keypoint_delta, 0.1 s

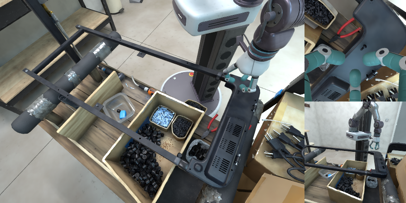R 232 413 281, 0 100 1, 93 1 -37, 23, tips 0 -21 111, 15 9 111, -15 8 112. Camera 659, -10 87 49, 99 11 0

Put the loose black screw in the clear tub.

R517515497504501497497501504t500500499i499499499m501499499
